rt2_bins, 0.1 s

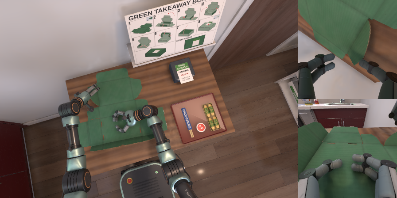R 563 28 16, 2 89 -46, 100 0 4, 19, tips 0 -20 129, 12 18 130, -12 16 129. L 770 102 70, 50 -33 -80, -21 85 -48, 55, tips 0 35 135, 12 -36 137, -12 -36 137. Base. Camera 413 -133 1147, 20 -6 -98, -28 -96 0

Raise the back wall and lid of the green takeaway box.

0 128 128 128 128 128 128 209 128 128 128 128 128 128 128 128 128 129 135 124 128 128 128 155 128 129 129 128 128 128 128 128 128 128 128 128
